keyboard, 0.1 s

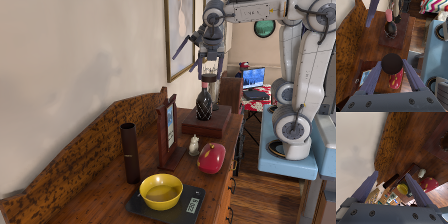R 58 196 1034, -62 75 -22, 78 62 -9, 80. L 149 221 888, 3 90 42, 100 0 -7, 59. Camera 554, -1 38 93, 100 4 0

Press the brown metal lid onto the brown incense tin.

L> a17 r4 s15 q3 x10
